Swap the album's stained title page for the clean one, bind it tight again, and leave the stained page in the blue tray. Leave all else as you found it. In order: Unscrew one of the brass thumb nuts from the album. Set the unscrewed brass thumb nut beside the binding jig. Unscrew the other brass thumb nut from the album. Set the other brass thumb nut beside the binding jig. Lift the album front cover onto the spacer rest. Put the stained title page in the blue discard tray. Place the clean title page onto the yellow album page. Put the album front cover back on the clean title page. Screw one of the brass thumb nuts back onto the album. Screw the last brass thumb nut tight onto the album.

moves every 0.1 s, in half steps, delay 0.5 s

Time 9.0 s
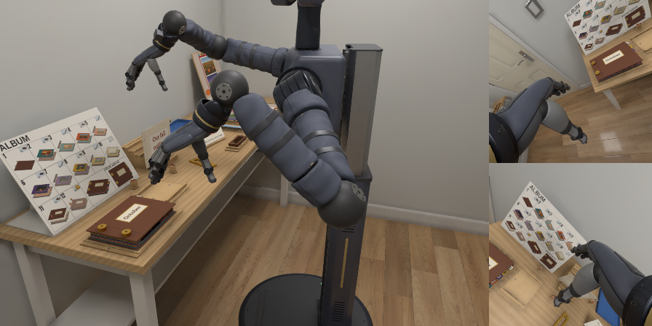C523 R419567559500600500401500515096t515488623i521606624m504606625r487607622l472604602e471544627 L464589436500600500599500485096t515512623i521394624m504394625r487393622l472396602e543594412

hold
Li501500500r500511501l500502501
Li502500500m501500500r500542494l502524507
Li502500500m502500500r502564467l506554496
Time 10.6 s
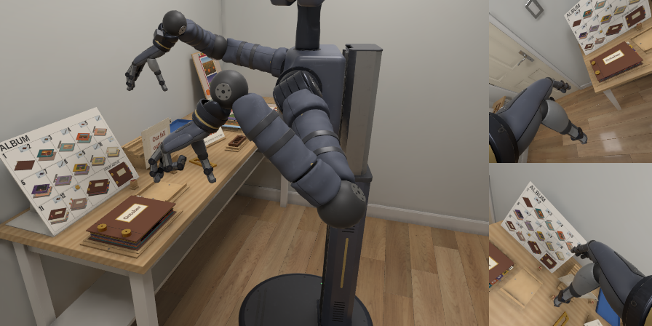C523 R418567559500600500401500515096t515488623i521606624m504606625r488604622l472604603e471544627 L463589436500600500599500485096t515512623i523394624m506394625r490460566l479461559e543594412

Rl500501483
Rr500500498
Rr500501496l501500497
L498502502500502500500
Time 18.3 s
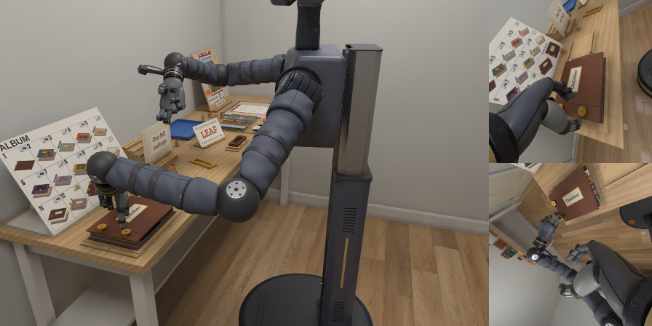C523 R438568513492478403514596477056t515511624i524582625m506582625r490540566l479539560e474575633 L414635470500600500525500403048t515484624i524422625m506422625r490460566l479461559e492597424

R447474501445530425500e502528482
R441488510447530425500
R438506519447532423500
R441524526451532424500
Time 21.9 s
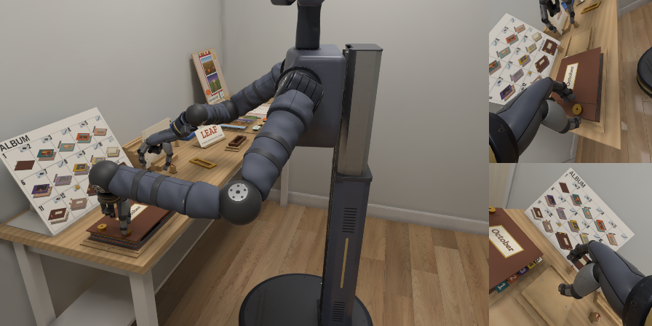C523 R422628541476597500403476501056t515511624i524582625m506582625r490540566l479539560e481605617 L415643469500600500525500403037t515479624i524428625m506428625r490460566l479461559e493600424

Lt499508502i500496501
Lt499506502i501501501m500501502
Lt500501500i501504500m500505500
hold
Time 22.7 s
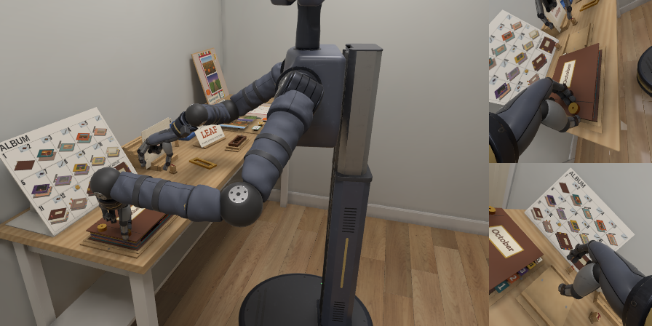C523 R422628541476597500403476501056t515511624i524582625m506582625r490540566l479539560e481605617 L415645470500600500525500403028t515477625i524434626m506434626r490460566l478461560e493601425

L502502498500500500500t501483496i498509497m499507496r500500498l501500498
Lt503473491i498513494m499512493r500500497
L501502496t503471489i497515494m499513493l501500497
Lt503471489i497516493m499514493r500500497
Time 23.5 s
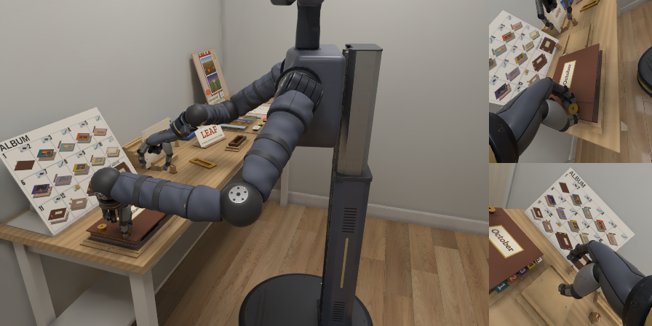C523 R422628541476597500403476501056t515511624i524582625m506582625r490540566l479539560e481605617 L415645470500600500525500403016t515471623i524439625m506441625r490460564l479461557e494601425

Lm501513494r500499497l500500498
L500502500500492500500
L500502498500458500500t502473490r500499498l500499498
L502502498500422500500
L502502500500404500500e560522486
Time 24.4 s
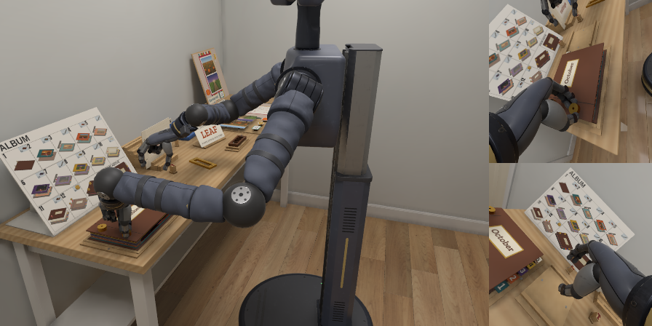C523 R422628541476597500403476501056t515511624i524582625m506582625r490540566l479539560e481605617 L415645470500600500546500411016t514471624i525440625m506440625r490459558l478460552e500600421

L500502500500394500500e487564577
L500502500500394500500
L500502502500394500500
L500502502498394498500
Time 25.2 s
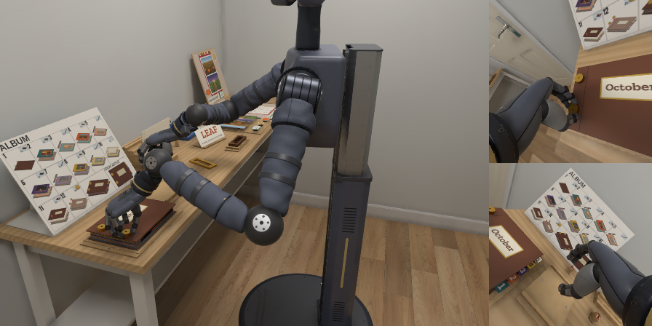C523 R422628541476597500403476501056t515511624i524582625m506582625r490540566l479539560e481605617 L415645469499600501590500544015t514471624i524441625m505441625r490458556l478459551e503626446

hold
L498500500t505477492i497513495m500511495
L495500495t502491498i499505498m500504498
L494500490t500501500i500499500m500499500
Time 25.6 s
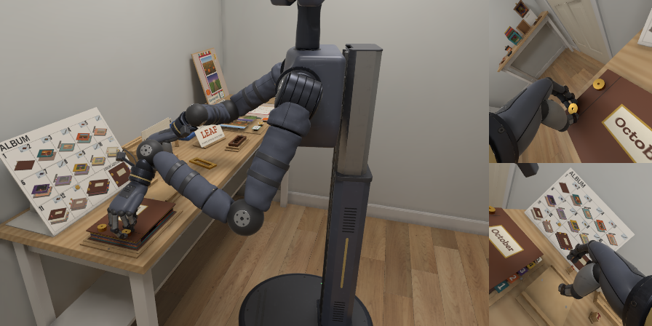C523 R422628541476597500403476501056t515511624i524582625m506582625r490540566l479539560e481605617 L415645469499600500551500586015t514471624i524441625m505441625r490458556l478459551e495629459

L492498490t500501500i500498500m500498500
L485498493t500501499i500496500m500496500
L477500493t501500499i500495500m500495500
L475500491t503499499i500492500m500493500r500502503l500501503
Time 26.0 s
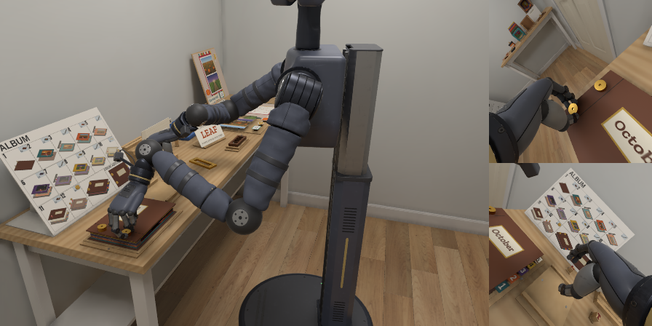C523 R422628541476597500403476501056t515511624i524582625m506582625r490540566l479539560e481605617 L415645469500600500550500587016t514472624i524441625m505441625r490458556l478459551e495629459

L479498483t504495500m501494501r500502506
L483498474t504492500l501502504
L491498465t501489499i500499500l501501504
L510498465t498487499r500500502l500500503e512496472
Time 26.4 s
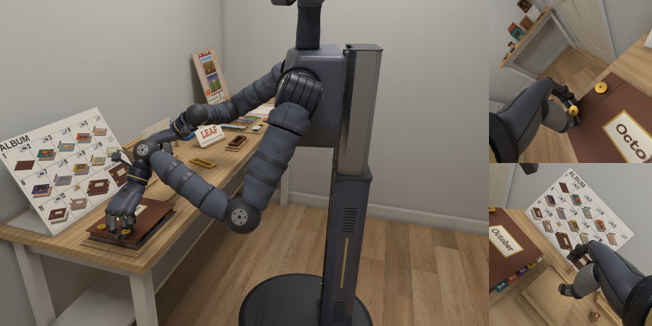C523 R422628541476597500403476501056t515511624i524582625m506582625r490540566l479539560e481605617 L413645468500600500550500586027t511480624i524438625m505439625r490458556l478459551e493628459

L524500473t495489499r500500502l500500503
L535500489t491493499r500500502
L534500512t492499500r500500502
L521500525t495503500r500500502l501500501
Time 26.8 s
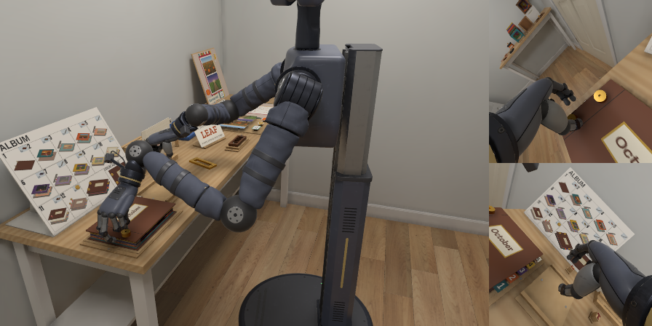C523 R422628542476597500403476501056t515511624i524582625m506582625r490540566l479539560e481605617 L409645465500600501550500586037t520484625i524431625m506432625r490460561l478460555e492626458

L504500529t497506501r500500502
L494502529t500508502
R500500502 L486500528t502510502
L478500518t506508502
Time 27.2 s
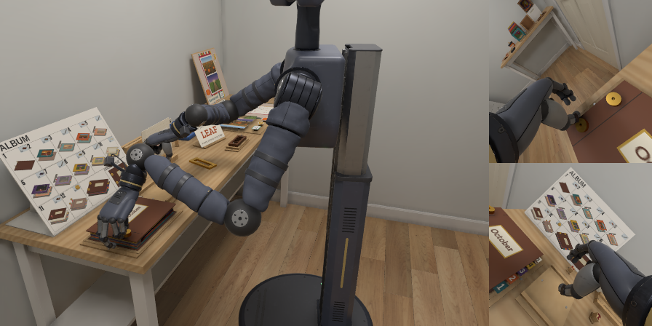C523 R422628541476597500403476501056t515511624i524582625m506582625r490540566l479539560e481605617 L414645461500600500550500587021t516468623i524431625m506432626r490460564l478461558e497627455

L472500506t509505501
L473500494t510500501
R498500498 L477500483t509495500
L486498472t505492499
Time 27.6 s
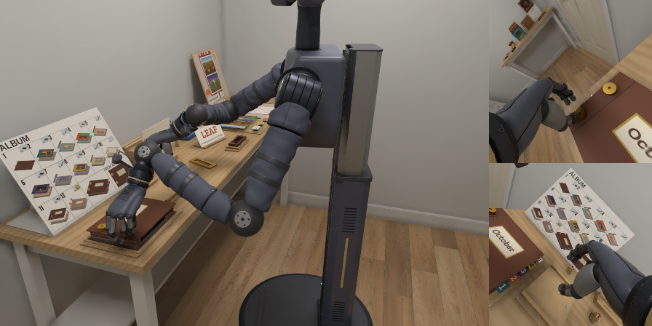C523 R422628541476597500403476501056t515511624i524582625m506582625r490540566l479539560e481605617 L415645466500600500550500587026t507472623i524431625m506432626r490460566l479461559e495628458

L493498466t502490499
L507498467t498489499
L522498474t495492499
L533498491t493494499
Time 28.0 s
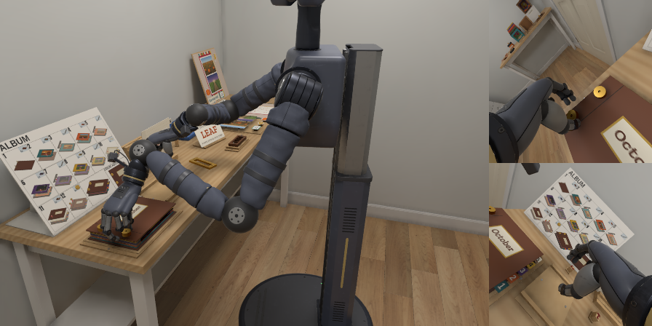C523 R422628542476597500403476501056t515511624i524582625m506582625r490540566l479539560e481605617 L410645467500600500550500586038t515485625i524431625m506432626r490460566l479461559e492627459

L535500510t491500500
L524502524t492505501
L507502532t493509501
L493502531t497511502
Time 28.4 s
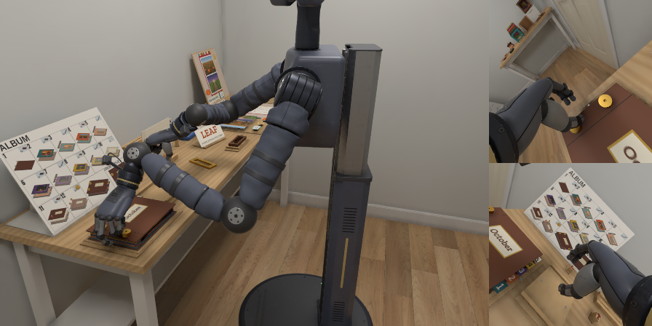C523 R421628542476597500403476501056t515511624i524582625m506582625r490540566l479539560e481605617 L410645462500600501550500587028t525475624i524431625m506432626r490460566l479461559e494627456

R500502502 L487502530t501512502
L492500527t505510502e490498510
L501498523t508505501
L503498513t505500500
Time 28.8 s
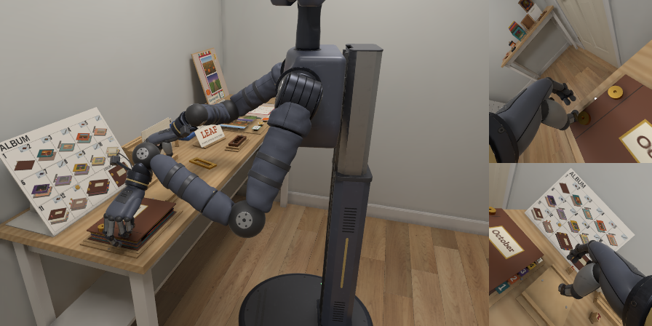C523 R422628541476597500403476501056t515511624i524582625m506582625r490540566l479539560e481605617 L416645463500600500550500587020t513467622i524431625m506432626r490460566l479461559e497628456

L503500503t502495500
hold
Lt500496500
hold
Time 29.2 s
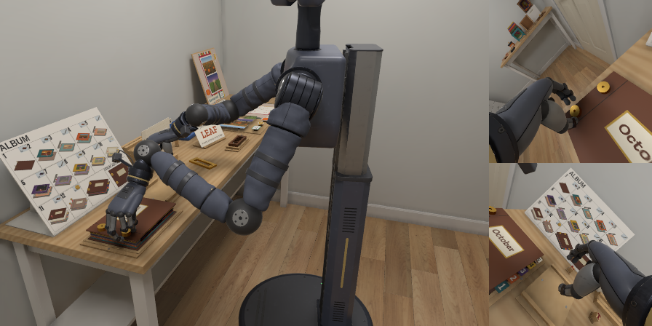C523 R422628541476597500403476501056t515511624i524582625m506582625r490540566l479539560e481605617 L415645469500600500550500586033t512480624i524431625m506432626r490460566l479461559e495628459

L495498493t500499500
L491498486
L484500488
L479500493
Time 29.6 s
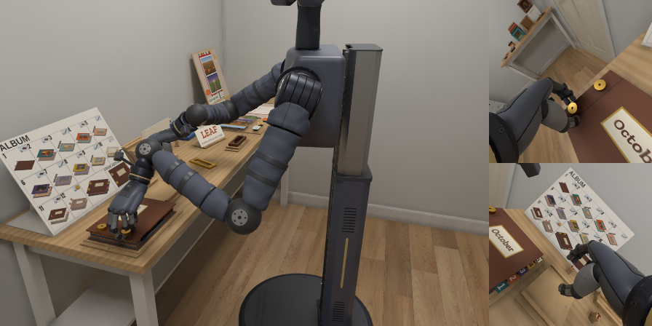C523 R422628541476597500403476501056t515511624i524582625m506582625r490540566l479539560e481605617 L415645470500600500550500586029t515476625i524431625m506432626r490460566l479461559e495628459

L477500491t501494499
L479500483t502491499
L484500472t501489498
L493498466t498487498
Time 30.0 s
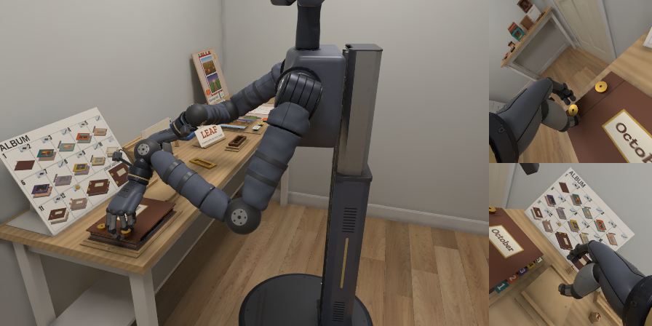C523 R422628541476597500403476501056t515511624i524582625m506582625r490540566l479539560e481605617 L414645468500600500550500586032t515479625i524431625m506432626r490460566l479461559e494628459

L510498465t495488498
L526498473t494493498
L534500493t495499499
L530500513t499504501
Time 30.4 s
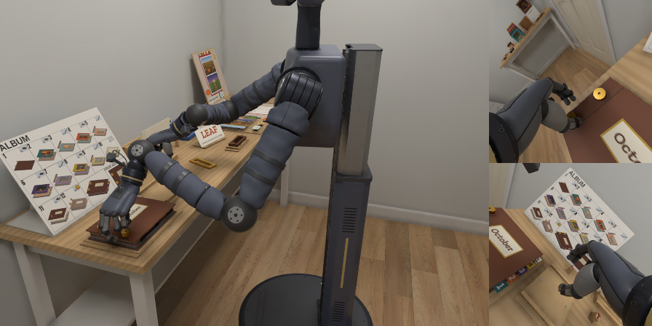C523 R422628542476597500403476501056t515511624i524582625m506582625r490540566l479539560e481605617 L410645467500600501550500586035t518482625i524431625m506432626r490460566l479461559e492626459

L517500524t501506502
L504502529t502507502
L494502529t503507502
L485502530t505508502
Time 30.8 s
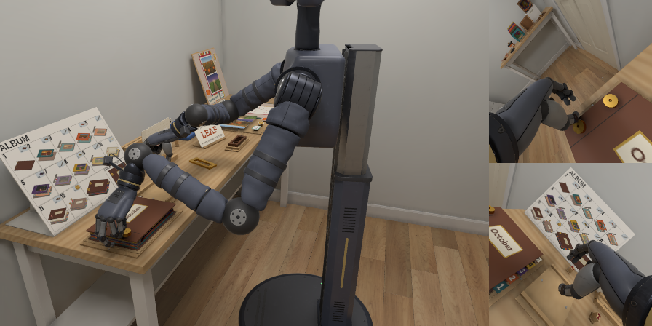C523 R422628541476597500403476501056t515511624i524582625m506582625r490540566l479539560e481605617 L412645460500600500550500587022t515469623i524431625m506432626r490460566l479461559e496627455

L477500522t508506501
L472500508t509501500
L473500492t508497500e482490496
L480500481t505494499
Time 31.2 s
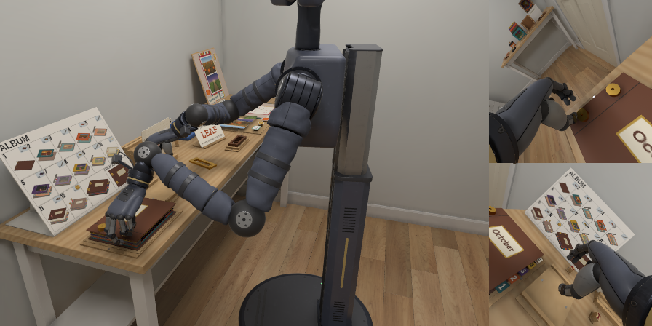C523 R422628541476597500403476501056t515511624i524582625m506582625r490540566l479539560e481605617 L416645464500600500550500587024t510470623i524431625m506432626r490460566l479461559e496628457

R500498498 L487498473t501493499
L494498470t498492499
L509498469t496492499
L524498474t494494499
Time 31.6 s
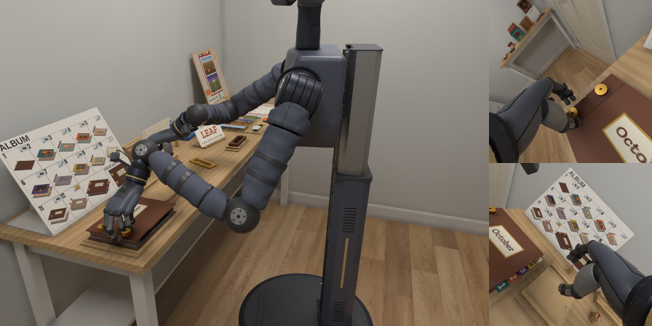C523 R422628542476597500403476501056t515511624i524582625m506582625r490540566l479539560e481605617 L411645468500600500551500586035t516482625i524431625m506432626r490460566l479461559e492627459

L532500493t492497499
L532502511t492501500
L521502525t494504501
L507502532t496507502
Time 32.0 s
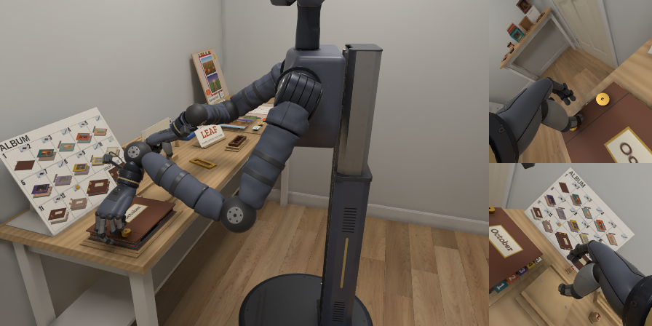C523 R422628542476597500403476501056t515511624i524582625m506582625r490540566l479539560e481605617 L409645463500600500550500587029t522476625i524431625m506432626r490460566l479461559e493626456

L496502530t499509502
L486502526t502509502
L477500520t506508501
L474500509t509503501
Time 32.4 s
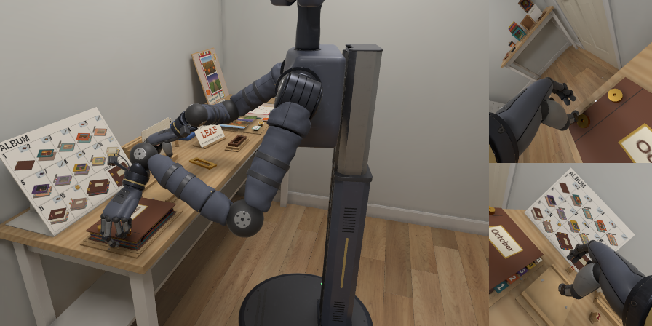C523 R422628541476597500403476501056t515511624i524582625m506582625r490540566l479539560e481605617 L415645462500600500550500587020t514467622i524431625m506432626r490460566l479461559e497628455

L474500496t510498500
L477500483t509494500
L484500472t506491499
L493498468t502489499
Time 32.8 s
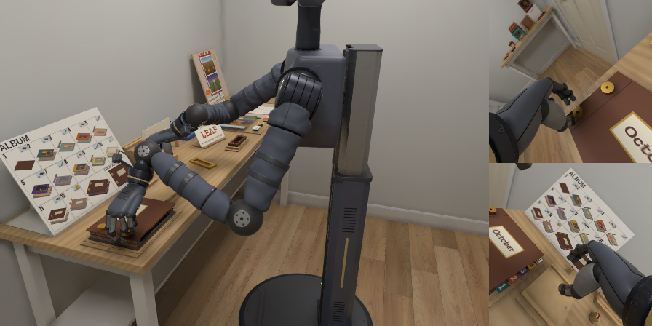C523 R422628541476597500403476501056t515511624i524582625m506582625r490540566l479539560e481605617 L414645467500600500550500586031t507477624i524431625m506432626r490460566l479461559e494628459

L509498467t498488499
L524498474t495492499e522500474
L532498493
L530500513t494500500
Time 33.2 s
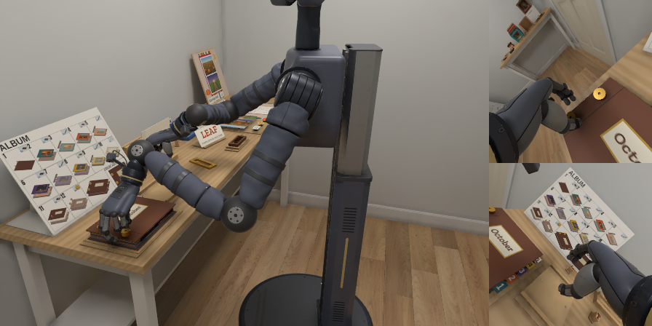C523 R422628542476597500403476501056t515511624i524582625m506582625r490540566l479539560e481605617 L410645466500600500550500586037t519484625i524431625m506432626r490460566l479461559e492627459

L519502525t496502500
L505502532t498505501
L494502529t500506501
L487500524t502506501
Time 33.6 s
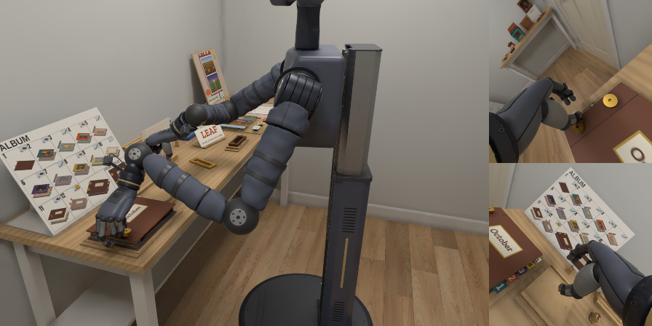C523 R422628541476597500403476501056t515511624i524582625m506582625r490540566l479539560e481605617 L412645460500600500550500587023t519470624i524431625m506432626r490460566l479461559e496627454

L493498523t505503501
L500498518t506500500
L502498511
Lt501499500
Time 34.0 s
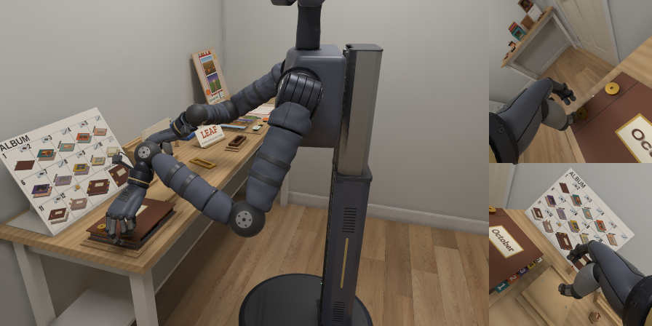C523 R422628541476597500403476501056t515511624i524582625m506582625r490540566l479539560e481605617 L416645465500600500550500587025t511471624i524431625m506432626r490460566l479461559e496628457

Lt500499500
hold
Lt499496500i500504500m500505500
Lt499495500
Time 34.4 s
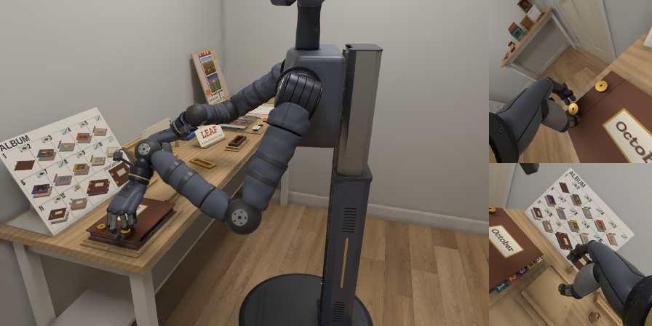C523 R422628541476597500403476501056t515511624i524582625m506582625r490540566l479539560e481605617 L415645469500600500550500586029t515476624i524431625m506432626r490460566l479461559e495628459

L502500500i500505500m500506500
Lt500495500i499505500m500506500
Lt500501500i500505500m500501499
Lt500499500i500501500m500502499
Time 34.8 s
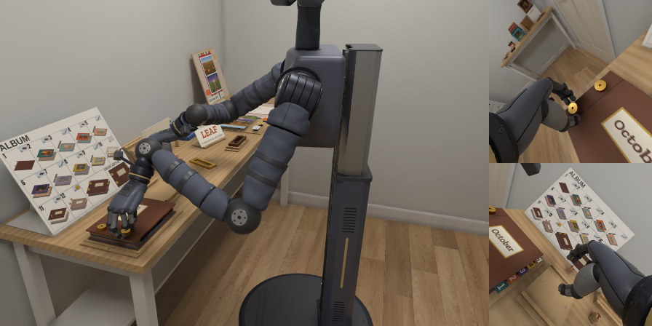C523 R422628541476597500403476501056t515511624i524582625m506582625r490540566l479539560e481605617 L415644470500600500550500587027t515475624i524432625m506433626r490460566l479461559e495628459

Lt501493498i499502499m500504498r500500499
Lt501487497i499504499m500506498r500500497l500500498
Lt501488497i499504499
L500496500m500506498r500500497l501500497
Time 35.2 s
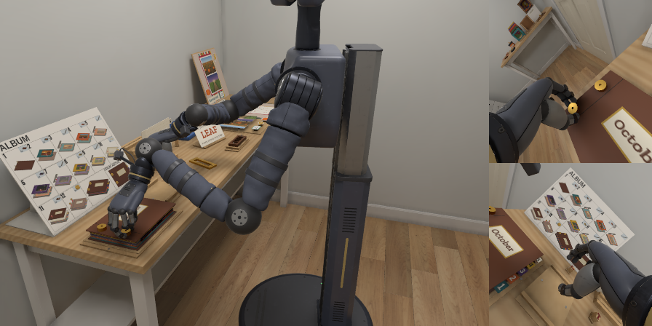C523 R422628541476597500403476501056t515511624i524582625m506582625r490540566l479539560e481605617 L415644470500600500550500587019t515472625i524437626m506438626r490460566l479461559e495628459

L500492500i499505498r500500497
L500492500l501500498
Lr500500497l500500498
hold
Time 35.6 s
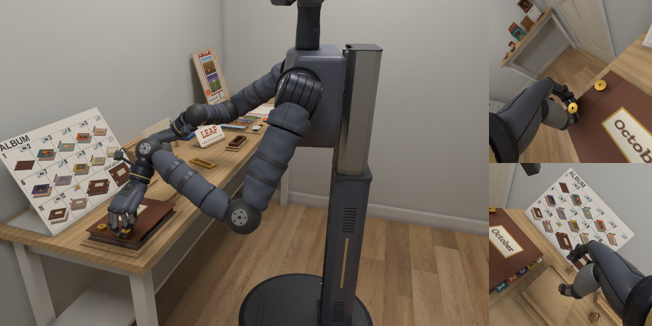C523 R422628541476597500403476501056t515511624i524582625m506582625r490540566l479539560e481605617 L415644470500600500550500587018t515470624i524437626m506438625r490460564l479461558e495628459

Lr500500497l500500498
L500498500500502500500
L498492502500508500500r499499498l500499498
L493486505500514500500
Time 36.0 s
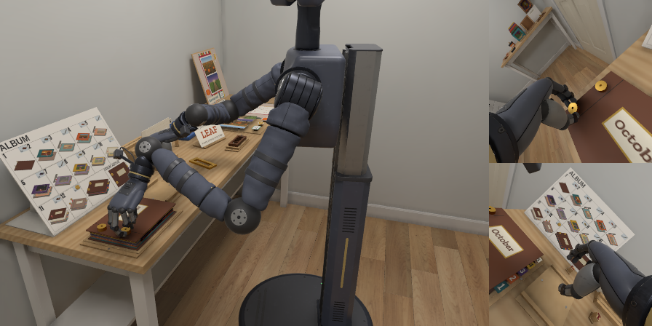C523 R422628541476597500403476501056t515511624i524582625m506582625r490540566l479539560e481605617 L415643470500600500550500587018t515470624i524438625m506438626r491460561l479461555e494628459

L478484518500524500500
L460488532500532500500r500499499l500499499
L444494541500534500500
L434500549500536500500
